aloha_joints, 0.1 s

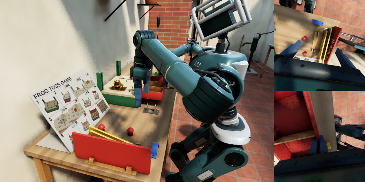R joints 120 75 -123 140 -88 82 152, 294 -272 101, 0 -1 -100, -100 -1 0, 6. L joints 143 73 -112 122 -62 107 -130, 319 314 280, 0 1 -100, 0 100 1, 110. Torso joints 336. Base. Camera 179 888 563, 25 -88 -40, -96 -28 1
[2.489, 1.272, -1.948, 2.125, -1.086, 1.863, -2.268, 1.00, 2.098, 1.312, -2.144, 2.442, -1.542, 1.438, 2.656, 0.05, 0.336, 0.000, 0.000, 0.000]

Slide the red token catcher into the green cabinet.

[2.489, 1.273, -1.948, 2.125, -1.086, 1.863, -2.268, 1.00, 2.082, 1.325, -2.153, 2.447, -1.568, 1.422, 2.661, 0.00, 0.336, 0.000, 0.000, 0.000]
